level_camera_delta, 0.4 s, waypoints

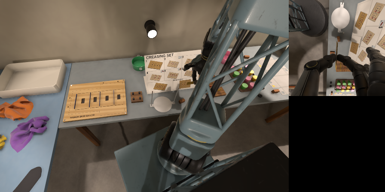R 300 629 532, 1 100 6, -18 -6 98, 0, tips 0 -12 175, 30 97 176, 0 8 177, -30 102 174. Base. Head -25 56. Camera 923, 0 83 55, 100 0 0

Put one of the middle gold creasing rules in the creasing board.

R347498479501501500500t500510496i500500500m500484493r500505497 B500500500
